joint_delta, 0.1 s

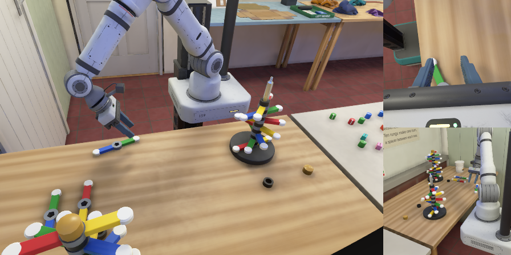R joints 64 34 101 18 75 22, 308 -363 978, 6 56 -83, 100 -9 1, 47. Torso joints 520. Base. Camera 983 -379 1522, -73 26 -63, 30 95 5

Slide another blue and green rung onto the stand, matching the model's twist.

R533549447486499496500
